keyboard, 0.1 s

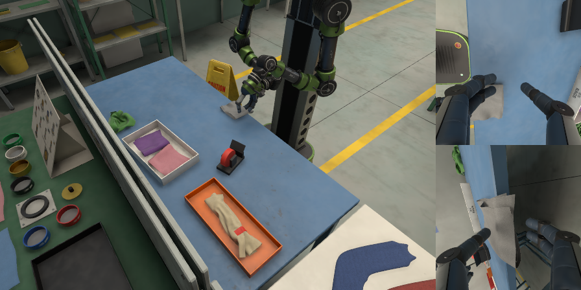R 113 945 1222, -69 50 -52, 40 87 30, 59, tips 0 -39 145, 12 37 147, -12 38 146. L 102 843 1055, -20 97 -15, -77 -25 -59, 40, tips 0 29 145, 12 -28 147, -12 -28 146. Base. Camera 944, -2 72 69, 100 3 0

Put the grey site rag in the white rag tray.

R> s2 L> d2 s4 q1 j1
